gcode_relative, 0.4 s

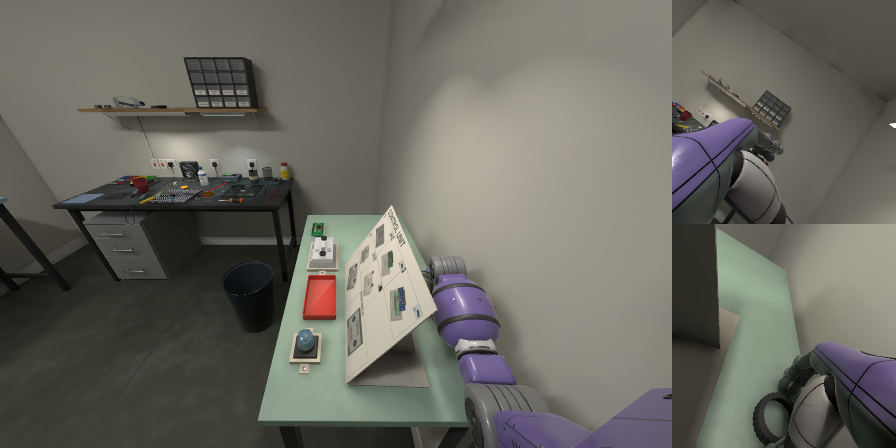R 526 -491 20, 0 0 -100, 73 -68 0, 66, tips 15 6 124, 24 88 126, 6 87 125, -10 40 66. L 479 310 409, 36 -92 -13, -89 -31 -34, 96, tips 15 12 123, 21 -106 124, 4 -106 125, -13 -107 122. Base. Head -20 30. Camera 140 -31 585, 81 -30 -50, -34 -94 0

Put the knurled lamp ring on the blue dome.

T1 G91 G1 X-0.2 Y0.0 Z-1.7 A0.0 B0.0 C0.0 S55.8
T1 M100 (thumb) -0.1 6.2 0.0
T1 M100 (index) 0.0 -4.0 0.0
T1 M100 (middle) 0.0 -5.2 0.0
